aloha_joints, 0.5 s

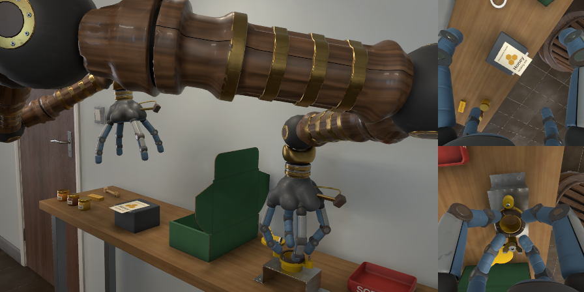R joints 37 84 -104 106 80 -78 -76, 632 -104 952, 0 0 -100, -84 54 0, 51, tips 0 -36 178, 37 1 177, -1 35 177, -28 0 174. L joints -83 -64 106 137 83 -112 127, 423 462 1110, 9 -8 -99, 6 -99 9, 195, tips 0 110 179, 110 0 179, 0 -110 179, -110 0 179. Torso joints 403. Base. Camera 31 -684 1317, 54 83 -15, 84 -54 3
[-1.443, -1.121, 1.851, 2.385, 1.451, -1.956, 2.223, 1.00, 0.000, 0.110, 0.179, 0.110, 0.000, 0.179, 0.000, -0.110, 0.179, -0.110, 0.000, 0.179, 0.642, 1.473, -1.814, 1.858, 1.403, -1.364, -1.331, 0.26, 0.000, -0.036, 0.178, 0.037, 0.001, 0.177, -0.001, 0.035, 0.177, -0.028, 0.000, 0.174, 0.403, 0.000, 0.000, 0.000]

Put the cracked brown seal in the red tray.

[-1.443, -1.120, 1.849, 2.385, 1.449, -1.956, 2.222, 1.00, 0.000, 0.110, 0.179, 0.110, 0.000, 0.179, 0.000, -0.110, 0.179, -0.110, 0.000, 0.179, 0.641, 1.472, -1.815, 1.855, 1.403, -1.364, -1.333, 0.33, 0.000, -0.043, 0.179, 0.041, 0.000, 0.178, 0.000, 0.042, 0.179, -0.042, 0.000, 0.179, 0.403, 0.000, 0.000, 0.001]
